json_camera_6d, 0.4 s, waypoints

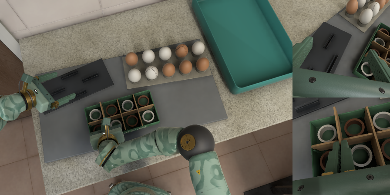R -155 97 988, -20 -42 88, 96 -28 9, 2. L -300 -43 939, 63 -36 69, 67 70 -25, 100. Base. Camera 1044, 0 -33 -94
{"right": {"position": [-0.155, 0.097, 0.988], "rotation": [-0.210, -0.864, -0.458, 0.957, -0.278, 0.086], "gripper": 0.002}, "left": {"position": [-0.300, -0.043, 0.939], "rotation": [0.394, -0.617, -0.682, 0.668, 0.701, -0.249], "gripper": 0.100}, "base": [0.000, 0.000, 0.000]}

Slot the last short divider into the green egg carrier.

{"right": {"position": [-0.155, 0.099, 0.995], "rotation": [-0.210, -0.865, -0.456, 0.957, -0.278, 0.086], "gripper": 0.000}, "left": {"position": [-0.300, -0.043, 0.939], "rotation": [0.394, -0.615, -0.683, 0.668, 0.702, -0.247], "gripper": 0.100}, "base": [0.000, 0.000, 0.000]}
